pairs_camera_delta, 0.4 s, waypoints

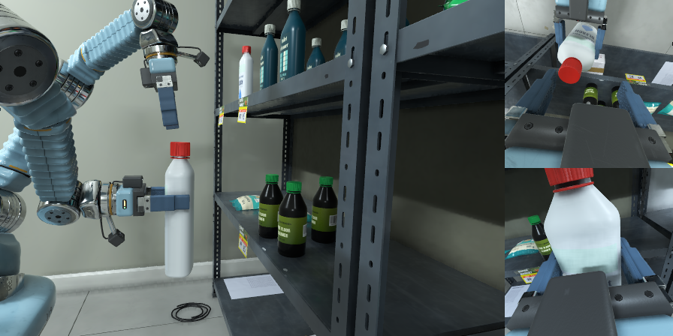R -148 62 663, 96 0 28, 28 11 -95, 83. L -174 -99 676, 13 99 8, -21 -5 98, 94. Camera 307, 2 -99 -11

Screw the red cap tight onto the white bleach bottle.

R: position x=+75 y=-1 z=-41 rotation rx=-0.3 ry=+10.2 rz=+0.8 grip=-10 | L: position x=-18 y=-11 z=+25 rotation rx=-0.3 ry=+0.3 rz=-3.0
